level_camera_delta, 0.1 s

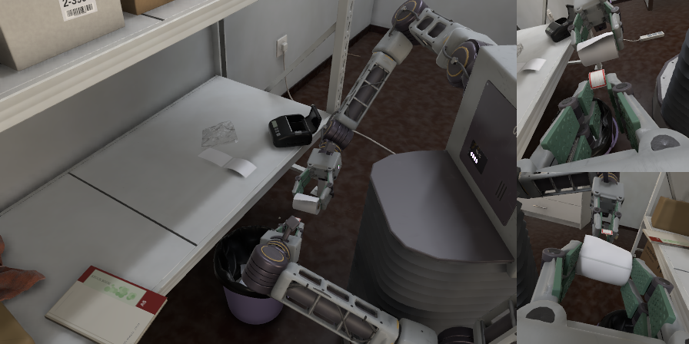R 136 806 845, -40 24 -88, -89 12 44, 64. L 81 808 719, 31 47 83, 94 -3 -33, 20. Camera 1357, 0 65 76, 100 0 0

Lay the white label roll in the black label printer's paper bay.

R495497550511505486489 L479528515494495516491
